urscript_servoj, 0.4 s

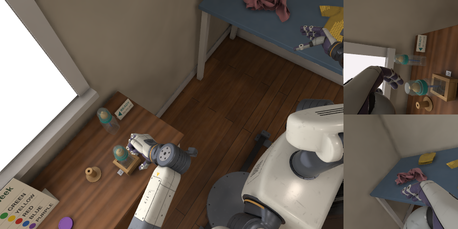R joints -42 29 99 141 -107 76 -100, 250 -549 288, 86 17 -48, 19 -98 0, 96, tips 15 -12 123, 21 106 124, 4 106 125, -13 107 122, -28 104 102. L joints 113 58 -92 134 62 -87 33, 484 226 266, 30 48 -82, -85 52 -1, 72, tips 15 -3 124, 24 -91 125, 6 -91 125, -10 -41 66, -22 -39 59. Torso joints 608. Base. Camera 214 330 1083, 29 -33 -90, -80 -60 -5
servoj([-0.7343, 0.4975, 1.7338, 2.4614, -1.8756, 1.3261, -1.7536]) # right
rq_move(0) # right
set_thumb([0.015, -0.012, 0.123]) # right
set_index([0.021, 0.106, 0.124]) # right
set_middle([0.004, 0.106, 0.125]) # right
set_ring([-0.013, 0.107, 0.122]) # right
set_little([-0.028, 0.104, 0.102]) # right
servoj([1.9702, 1.0164, -1.6015, 2.3465, 1.0843, -1.5132, 0.5776]) # left
rq_move(63) # left
set_thumb([0.015, -0.003, 0.124]) # left
set_index([0.024, -0.091, 0.125]) # left
set_middle([0.006, -0.091, 0.125]) # left
set_ring([-0.010, -0.041, 0.066]) # left
set_little([-0.022, -0.039, 0.059]) # left
set_torso([0.608])
set_base([0.000, 0.000, 0.0000])

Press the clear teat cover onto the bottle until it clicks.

halt
